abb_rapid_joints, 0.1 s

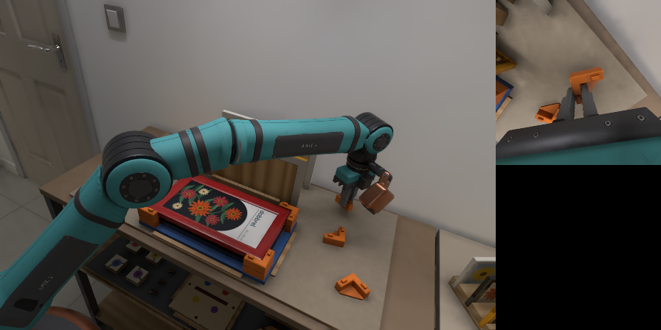R joints 44 37 56 0 86 82, 744 -660 67, 0 0 -100, 81 -58 0, 14. Camera -10 -648 645, 76 31 -57, 42 -90 8
MoveAbsJ [44.1,37.2,56.4,0.1,86.1,81.7], vmax, fine, tool0;
g_MoveTo 14.0;

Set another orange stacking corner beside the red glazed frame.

MoveAbsJ [44.9,37.1,49.5,0.1,93.2,86.4], vmax, fine, tool0;
g_MoveTo 0.0;
